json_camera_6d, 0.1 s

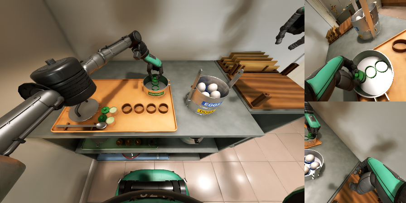R 453 -199 341, 0 62 78, -26 -76 60, 15, tips 15 26 125, 15 68 126, 6 43 74, -10 40 66, -22 39 60. L 13 -143 601, -3 66 75, -100 5 -8, 15, tips 14 -32 125, 23 -63 125, 6 -62 125, -10 -42 59, -21 -40 54. Base. Head 0 42. Camera 1244, 0 -62 -79
{"right": {"position": [0.453, -0.199, 0.341], "rotation": [-0.965, 0.207, -0.160, -0.261, -0.756, 0.600], "gripper": 0.015, "thumb": [0.015, 0.026, 0.125], "index": [0.015, 0.068, 0.126], "middle": [0.006, 0.043, 0.074], "ring": [-0.010, 0.040, 0.066], "little": [-0.022, 0.039, 0.060]}, "left": {"position": [0.013, -0.143, 0.601], "rotation": [0.086, 0.753, -0.653, -0.996, 0.048, -0.076], "gripper": 0.015, "thumb": [0.014, -0.032, 0.125], "index": [0.023, -0.063, 0.125], "middle": [0.006, -0.062, 0.125], "ring": [-0.010, -0.042, 0.059], "little": [-0.021, -0.040, 0.054]}, "base": [0.000, 0.000, 0.000], "head": [-0.001, 0.732]}

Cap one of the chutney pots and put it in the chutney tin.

{"right": {"position": [0.453, -0.199, 0.341], "rotation": [-0.965, 0.207, -0.160, -0.261, -0.756, 0.600], "gripper": 0.014, "thumb": [0.015, 0.026, 0.124], "index": [0.015, 0.068, 0.126], "middle": [0.006, 0.043, 0.074], "ring": [-0.010, 0.040, 0.066], "little": [-0.021, 0.039, 0.059]}, "left": {"position": [0.009, -0.156, 0.581], "rotation": [0.094, 0.752, -0.653, -0.995, 0.054, -0.081], "gripper": 0.019, "thumb": [0.014, -0.029, 0.125], "index": [0.023, -0.065, 0.126], "middle": [0.006, -0.066, 0.126], "ring": [-0.011, -0.041, 0.060], "little": [-0.021, -0.040, 0.054]}, "base": [0.000, 0.000, 0.000], "head": [-0.002, 0.731]}
